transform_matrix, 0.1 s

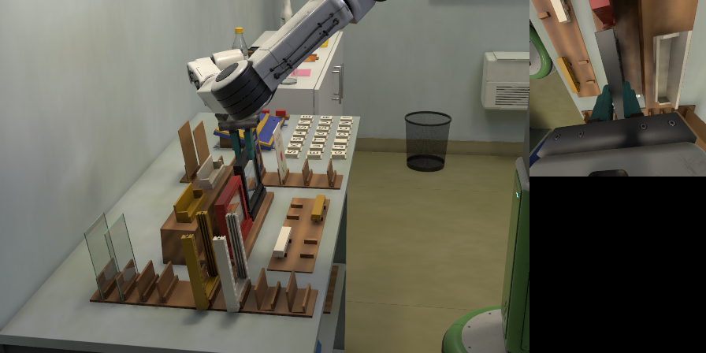R 634 -91 158, -13 0 -99, 99 5 -13, 21. Base. Camera 187 1586 778, 21 -91 -37, -98 -22 -3
matrix: -0.046 0.991 -0.126 0.634 0.999 0.046 -0.003 -0.091 0.003 -0.126 -0.992 0.158; gripper: 0.021
base: 0.000 0.000 0.000

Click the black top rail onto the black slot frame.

matrix: -0.047 0.991 -0.125 0.634 0.999 0.047 -0.002 -0.091 0.004 -0.125 -0.992 0.157; gripper: 0.000
